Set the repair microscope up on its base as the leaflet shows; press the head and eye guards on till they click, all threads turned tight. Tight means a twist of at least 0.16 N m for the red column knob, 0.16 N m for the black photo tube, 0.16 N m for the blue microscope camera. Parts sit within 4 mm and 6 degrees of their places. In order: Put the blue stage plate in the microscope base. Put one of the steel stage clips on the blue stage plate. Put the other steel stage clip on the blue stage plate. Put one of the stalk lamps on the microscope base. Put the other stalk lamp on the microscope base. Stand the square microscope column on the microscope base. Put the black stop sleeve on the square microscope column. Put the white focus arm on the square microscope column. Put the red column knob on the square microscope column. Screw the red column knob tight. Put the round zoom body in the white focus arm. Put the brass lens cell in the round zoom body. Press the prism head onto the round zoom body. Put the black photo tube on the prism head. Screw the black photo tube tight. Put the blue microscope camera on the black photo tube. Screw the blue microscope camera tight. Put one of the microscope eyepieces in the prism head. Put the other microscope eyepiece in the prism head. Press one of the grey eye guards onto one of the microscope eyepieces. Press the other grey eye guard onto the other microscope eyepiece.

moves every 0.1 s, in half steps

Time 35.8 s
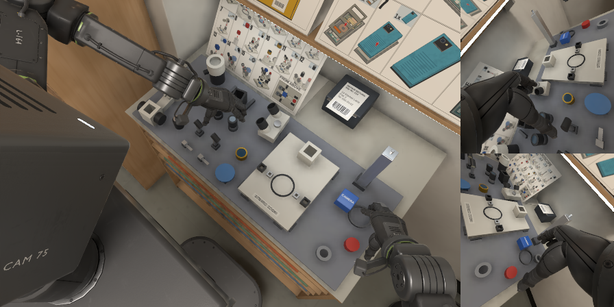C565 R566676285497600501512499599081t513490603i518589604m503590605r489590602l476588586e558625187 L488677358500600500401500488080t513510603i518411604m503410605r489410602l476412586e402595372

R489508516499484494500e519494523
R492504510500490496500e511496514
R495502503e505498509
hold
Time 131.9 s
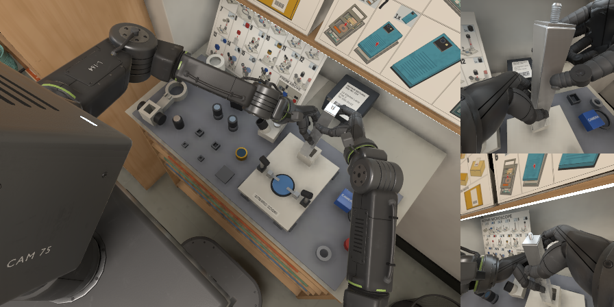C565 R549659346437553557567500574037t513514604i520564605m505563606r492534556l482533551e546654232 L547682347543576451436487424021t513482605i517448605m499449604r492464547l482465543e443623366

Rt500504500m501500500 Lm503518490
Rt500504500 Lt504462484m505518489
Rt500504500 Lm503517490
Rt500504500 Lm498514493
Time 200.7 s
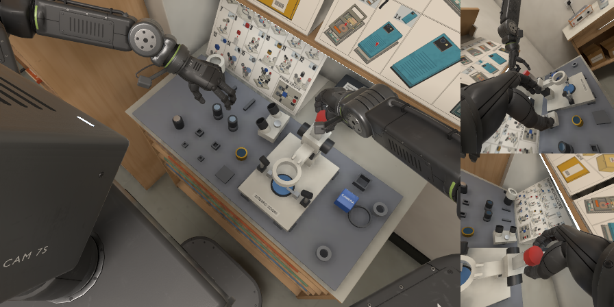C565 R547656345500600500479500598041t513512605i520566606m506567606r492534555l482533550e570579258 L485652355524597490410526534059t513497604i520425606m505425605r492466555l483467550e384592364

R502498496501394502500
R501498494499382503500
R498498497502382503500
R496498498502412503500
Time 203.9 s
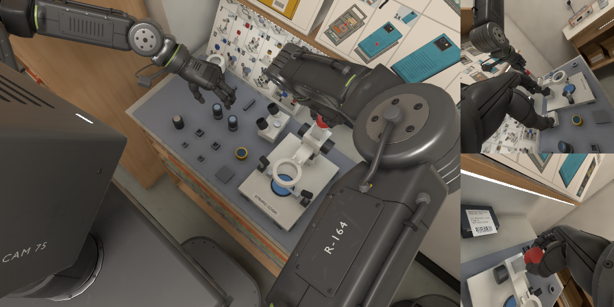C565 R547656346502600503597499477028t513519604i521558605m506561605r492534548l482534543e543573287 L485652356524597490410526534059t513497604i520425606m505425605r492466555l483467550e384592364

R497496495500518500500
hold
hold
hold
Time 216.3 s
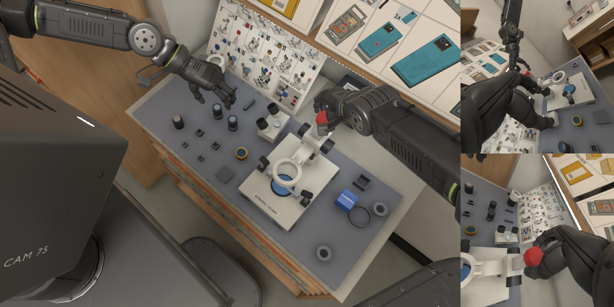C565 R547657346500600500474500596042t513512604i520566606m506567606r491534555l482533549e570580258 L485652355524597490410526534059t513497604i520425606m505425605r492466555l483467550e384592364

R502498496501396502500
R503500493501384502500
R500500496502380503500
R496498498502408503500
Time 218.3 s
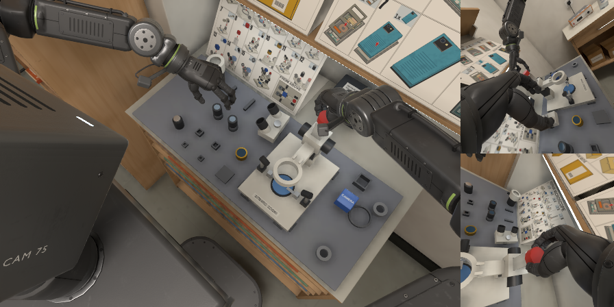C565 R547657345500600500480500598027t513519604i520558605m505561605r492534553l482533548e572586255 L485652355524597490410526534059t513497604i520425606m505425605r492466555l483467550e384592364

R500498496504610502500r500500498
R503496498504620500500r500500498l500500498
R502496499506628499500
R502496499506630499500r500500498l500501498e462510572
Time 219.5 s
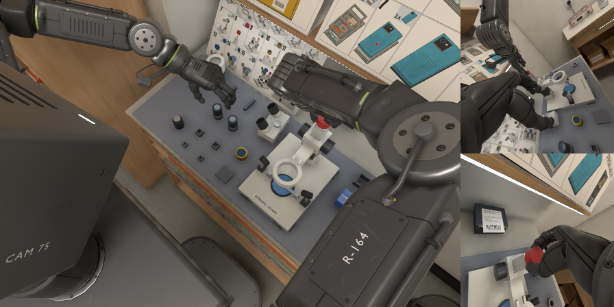C565 R548657345501600503600499501028t513519604i521558605m506561605r492535547l481535543e550576283 L485652356524597490410526534059t513497604i520425606m505425605r492466555l483467550e384592364

R500496496502554499500t502518495i498490497m499488496e444486539
R499496494502552499500t504520494i498489497m499487495r500501500e446488535
R499496494502538499500t505523494i498488497m499485495
R497496495500520500500
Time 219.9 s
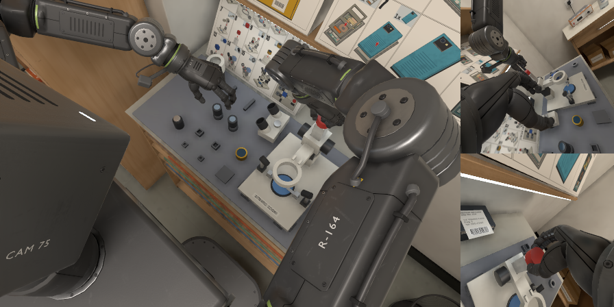C565 R548657346502600503596499471028t510519604i521557605m506561606r492536547l481535543e542573288 L485652356524597490410526534059t513497604i520425606m505425605r492466555l483467550e384592364

R500498496500494500500e503504498
Rt507523493
hold
hold
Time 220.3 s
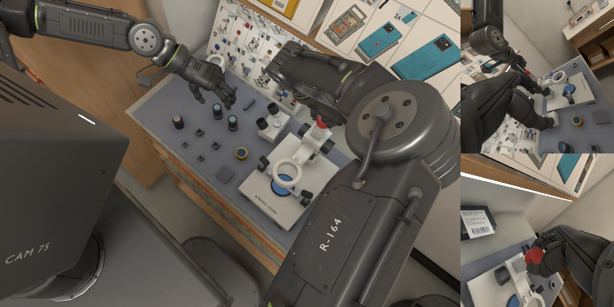C565 R548657346502600503597499475027t511519604i521557606m506561606r492536547l481535543e542573288 L485652355524597490410526534059t513497604i520425606m505425605r492466555l483467550e384592364

hold
R500498496500524500500e478502514
R499498494500544500500t507523493e454500528
R499498494500542500500
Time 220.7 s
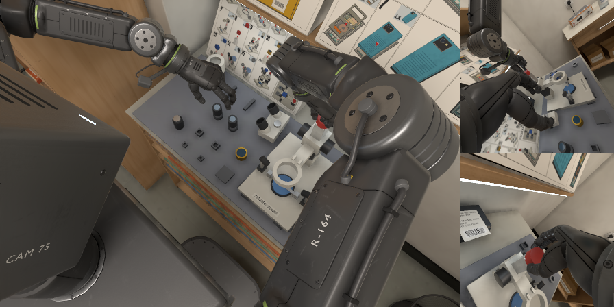C565 R548657346502600503592499462027t510519604i521557606m506561606r492536547l481535543e540573290 L485652356524597490409526534059t513497604i520425606m505425605r492466555l483467550e384592364

hold
Rt509523493
R499498494
hold
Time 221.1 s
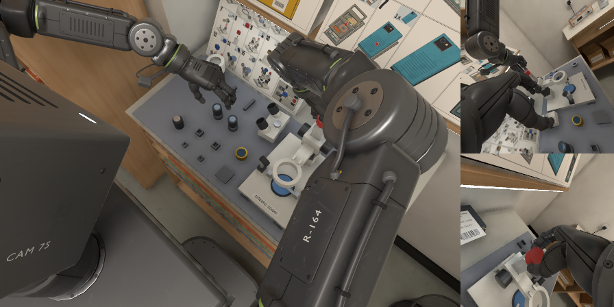C565 R548657346503600503590499456027t510519604i521557606m506561606r492536547l481535543e537573291 L485652356524597490410526534059t513497604i520425606m505425605r492466555l483467550e384592364

Rt511523493m498485494
Rt506512497i498494498m499492497 L498504508501492502500t500505500i500494500m500495500
R499500494t499500500i500499500m501500500 L496516528502478503500t500510500i500490500m500490500
Rt499499500i500501500m501501500 L496530554501458506500i500490500e497508499
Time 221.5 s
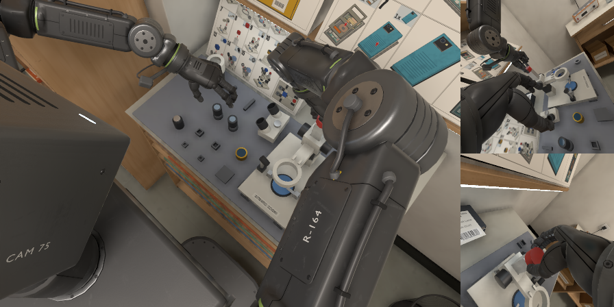C565 R548657346503600503590499456029t510518604i521557606m506561606r492536547l481535543e537573291 L485653358523597492408525530068t513501604i520420606m505420605r492466555l483467550e384592364

R498498497t500499500i500502500m500502500e493502504 L494544579502442508500e500514500
R498498497t501499500i500502500m499502500 L493552596502430511500
R498496497t500498500i500502500m500503500 L490558607501424513500
R500496496t501493500i499510499m500507499r500498502l500499503 L492560613501420513500
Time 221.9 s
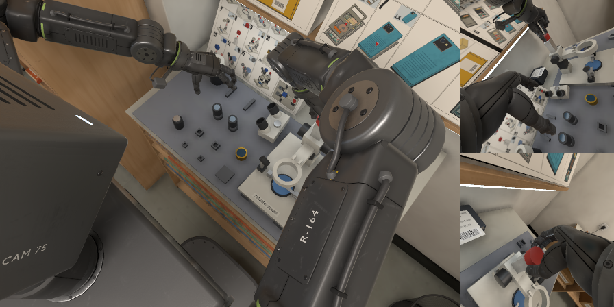C565 R548657345503600503590499455035t510516604i522561606m506565606r492536547l481535543e536573292 L483664375517599500402517489079t513507604i520414605m505415605r492466555l483467550e385594364

Rt502494500i499510499m500505499r500498503 L491560616500418512500
R501484497t502496500i498508499m499502499r500498505l501498505 L492560617498416513500
R500466496i499501500r500500504l501499502e491476496 L493560619497414511500
R502454487500492500500t501500500r500500503e501462486 L493562619497414511500
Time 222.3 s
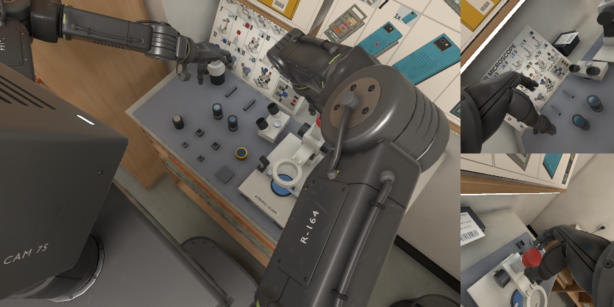C565 R548654345503600503590499456045t512511604i520569605m505568605r492534552l482533547e536571291 L482674396508600504418509444079t513507604i520414605m505415605r492466555l483467550e391598368

R505456474499474498500l500500501e522456470 L490562618495416510500
R509466457498454497500r500500502e549460454 L491558611494422509500
R512480443499436494500e558456441 L493550600495428508500
R516490434498426492500r500500502l500500501e554452434 L494542581497440507500
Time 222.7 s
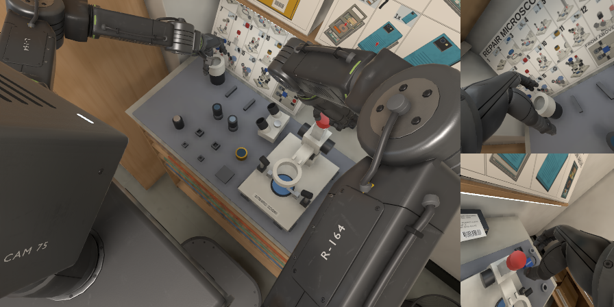C565 R549648339505600503598496482045t512511604i520568605m505568605r492534554l482533548e542563284 L481684415502600501450502414079t513507604i520414605m505415605r492466555l483467550e403604372

R516496427498422492500l500500501e558460427 L494532562496454505500
R514500423498420492500l500500501e579484414 L495522541498468504500
R512500424500420493500l501500501e586498403
R515502425500420493500l501500501e582502396
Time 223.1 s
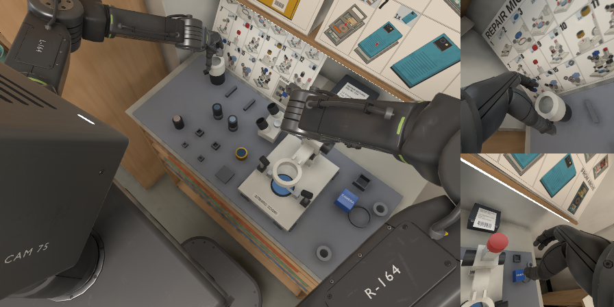C565 R552648328508600505597491523045t512511604i520568605m505568605r492534555l482533549e554558270 L480688422500600499465499406079t513507604i520414605m505415605r492466555l483467550e411607373

R515504425503420493500e585516382 L502498499
R515504425503420493500l500500501e592538359
R515506425504418495500e590564337
R517506424506418494500e578580314
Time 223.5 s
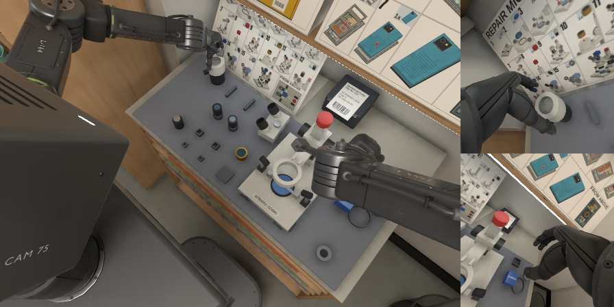C565 R555649315508599510571487570045t512511604i520568605m505568605r492534555l482533550e569563247 L480688422499600500466500406079t513507604i520414605m505415605r492466555l483467550e411607373

R517506424506420494500e556590304
R520506425509420495500e528590300
R520506425509420495500e501584307
R520506429510424496500e482564333
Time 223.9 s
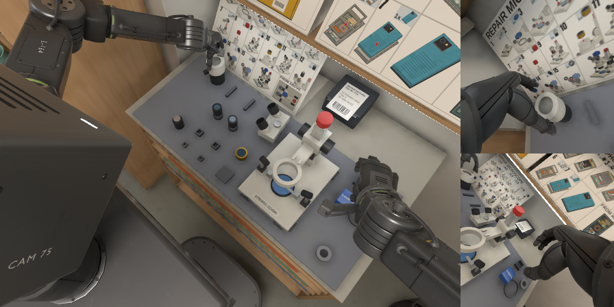C565 R557650302504599517531483594045t512511604i520568605m505568605r492534555l482533550e575577214 L480688422499600500466500406079t513507604i520414605m505415605r492466555l483467550e411607373

R516504438508432498500e474544373
R515504448507440500500e473528411
R514502454507446500500e474524431
R516500457507452500500e475526445
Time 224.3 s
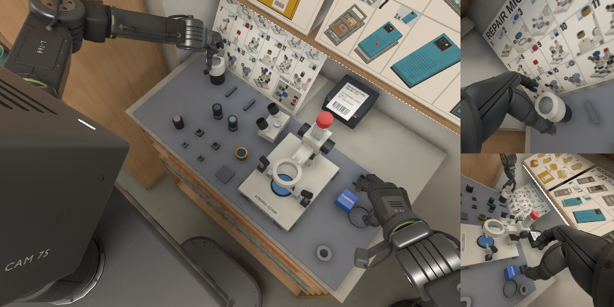C565 R559652293498598520495480598045t512511604i520568605m505568605r492534555l482533550e570584194 L480688422499600500466500406079t513507604i520414605m505415605r492466555l483467550e411607373

R515500460507454500500e480536451
R514500461507454503500
R513500459507452503500
R511498460508452502500
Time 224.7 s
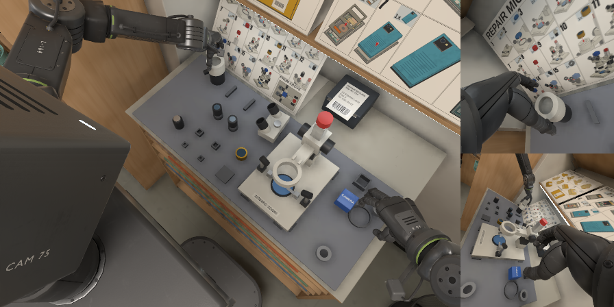C565 R562652286492597522470476592045t512511604i520568605m505568605r492534555l482533550e567590187 L480688422499600500466500406079t513507604i520414605m505415605r492466555l483467550e411607373

R507498472506464501500
R502498485
hold
hold
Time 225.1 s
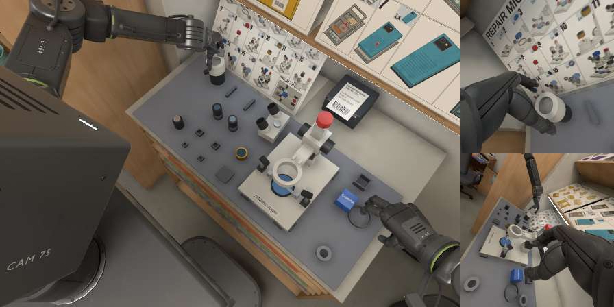C565 R562652284489597523459474588045t512511604i520568605m505568605r492534555l482533550e566592185 L480688422499600500466500406079t513507604i520414605m505415605r492466555l483467550e411607373

hold
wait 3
R498500501
hold
hold
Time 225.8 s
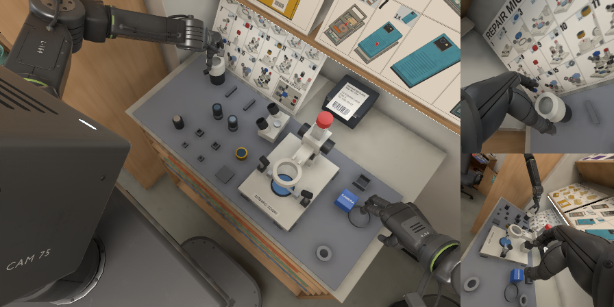C565 R562652284489597523459475588045t512511604i520568605m505568605r492534555l482533550e566591186 L480688422499600500466500406079t513507604i520414605m505415605r492466555l483467550e411607373

R497500499
hold
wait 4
L498518501t500494500i500503500m500505500
L498536501499500498500
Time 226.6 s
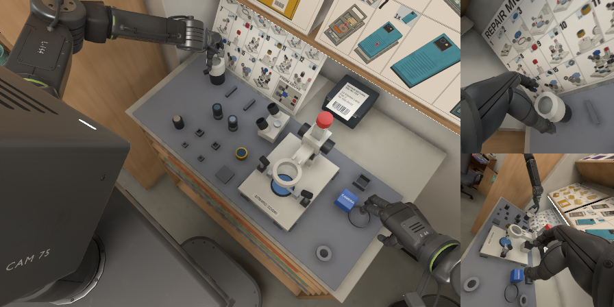C565 R562652284489597523459475588045t512511604i520568605m505568605r492534555l482533550e566591186 L480690422499600500466500406074t513504604i520416606m505417605r492466555l483467550e412607373

L498544501t500494500i500503499m500505500
L497540499501500497500t500494500i500503499m500505500
L497524499t500494500i500504500m500505500
Lt500494500i500506500m500505500
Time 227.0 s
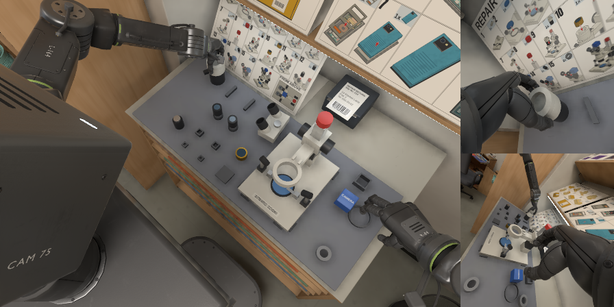C565 R562652284489597523459475588045t512511604i520568605m505568605r492534555l482533550e566591186 L480696422500600500466500406062t513497604i520421605m505423605r492466555l483467550e414611372

Lt500494500i500506500m500505500
Lt500494500i500505500m500505500
Lt500499500i500506500m500505500
Li500506500m500502500
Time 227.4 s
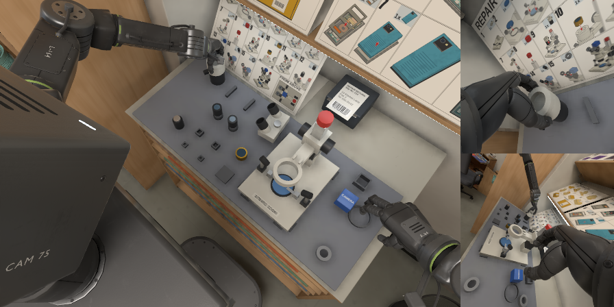C565 R562652284489597523459475588045t512511604i520568605m505568605r492534555l482533550e566591186 L480696422501600500466500406054t513495604i520427605m505427605r492466555l483467550e414611372

Li500506500m501500500
Lt501485499i499505500m500506499
Lt502470496i499511500m500513498r500500498l500500498
Lt503459490i498518498m499518496
Lt503461490r500500497
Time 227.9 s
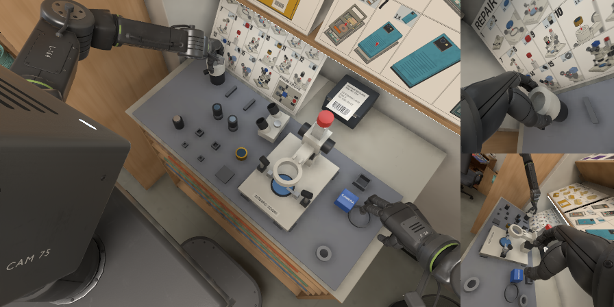C565 R562652284489597523459475588045t512511604i520568605m505568605r492534555l482533550e566591186 L480696422501600500466500406051t513492605i520429605m505428605r492466554l482467548e414611372

Lt503461489i499520497m500520495l500500498
Lr500500498
Lr500500498l500500498
L498498501
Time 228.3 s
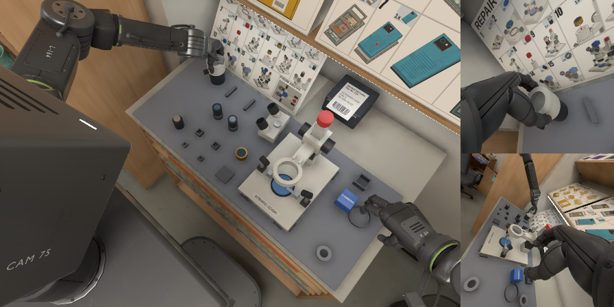C565 R562652284489597523459475588045t512511604i520568605m505568605r492534555l482533550e566591186 L480696422500600500466500406050t513492605i521429605m506429605r492466551l482467546e414611372

Lr500500498l500499498
hold
Li497520497m499519495r500500498l500499498
hold
hold
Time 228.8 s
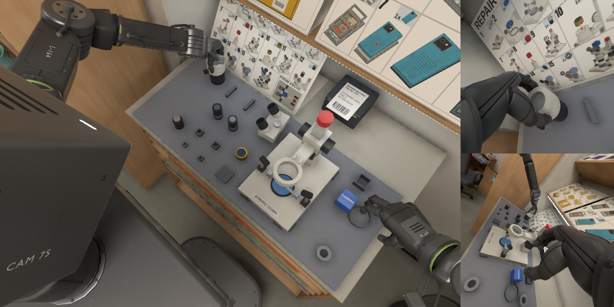C565 R562652284489597523459475588045t512511604i520568605m505568605r492534555l482533550e566591186 L480696422500600500466500406050t513492605i520429605m505429605r492466549l482466544e414611372

L504478491500510500500r499499499l500499499
L510458478500524500500
L521438454500544500500e469458503
Re500506500 L529428433500560500500e466452502
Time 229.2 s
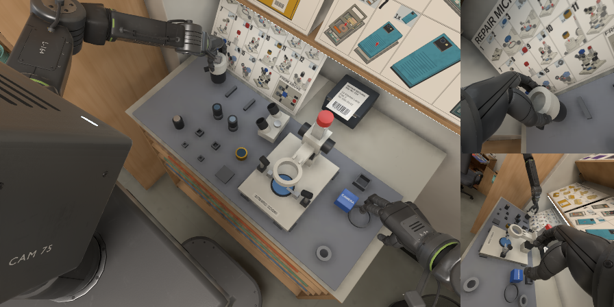C565 R562652284489597523459475588045t512511604i520568605m505568605r492534555l482533550e566591186 L481691419500600499455500411050t513492605i520429605m504429605r491465548l482465543e411608373

L538426416500572500500r500499499e471452502
L544428407500578500500e474454500
R499498498502500499500 L545430402500582500500e484454500
L547430401500584500500e495454503
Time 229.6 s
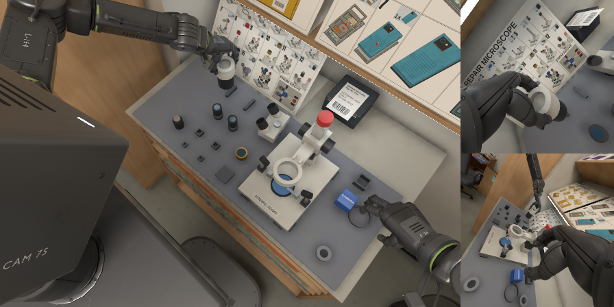C565 R562652284489597523459474588045t512511604i520568605m505568605r492534555l482533550e566592186 L489678403499600500418499443050t513492605i520429605m504429605r491465547l482465543e406600373

R499498498 L549432400500584500500e505458504
L549434397500584500500e513462506
L550438394500584500500e523468507
L549444393500584500500t502462489r500499500
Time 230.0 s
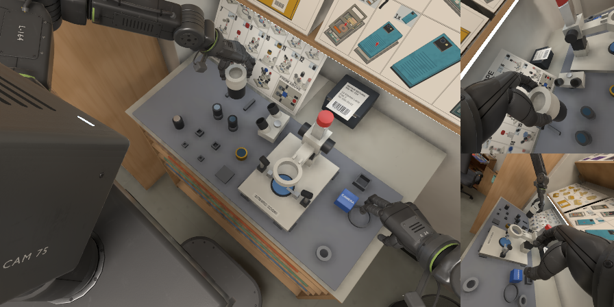C565 R562652284489597523459474588045t512511604i520568605m505568605r492534555l482533550e566592185 L496669388499600501402499482050t513492605i520429605m504429605r491465547l482465543e407593373

L551448391498584501500
L551452389498584501500
L553458388497584499500
L554464385499584498500
